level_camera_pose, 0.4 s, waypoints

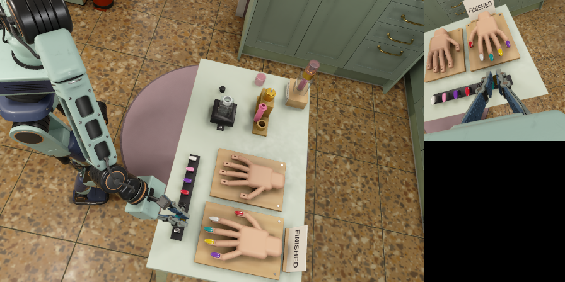R 43 949 261, 63 76 -12, -19 0 -98, 12. Camera 1021, 12 87 48, 99 -13 0
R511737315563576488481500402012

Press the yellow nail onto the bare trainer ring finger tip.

R529737347563577488481500402000
